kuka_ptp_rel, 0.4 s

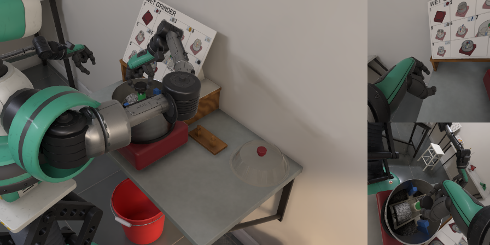R joints 86 20 -86 68 119 -80 -77, 482 9 269, 0 -1 -100, -52 86 -1, 23, tips 17 20 124, 15 74 125, 6 43 65, -10 40 58, -21 41 53. L joints 4 58 -11 111 32 -45 58, 527 321 196, 31 -29 -91, -92 -33 -20, 24, tips 15 -20 124, 15 -74 125, 6 -43 74, -10 -41 66, -21 -39 60. Torso joints 322. Base. Camera -285 -747 1050, 60 45 -67, 60 -80 0

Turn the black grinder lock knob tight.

R: PTP_REL {A1 6.49, A2 12.35, A3 -9.77, A4 23.74, A5 -19.35, A6 27.20, A7 54.07}
R: GRIP(9.0)
R: SET_thumb({thumb_x 0.1, thumb_y 5.0, thumb_z -1.2})
R: SET_index({index_x 1.1, index_y -6.9, index_z -1.6})
R: SET_middle({middle_x 0.0, middle_y 1.0, middle_z -1.0})
R: SET_ring({ring_x -0.9, ring_y 1.6, ring_z -1.5})
R: SET_little({little_x -0.3, little_y 1.1, little_z -1.0})
L: PTP_REL {A1 0.11, A2 0.05, A3 0.01, A4 0.04, A5 0.10, A6 -0.10, A7 -0.01}
L: GRIP(24.2)
SET_torso({t1 -0.8})
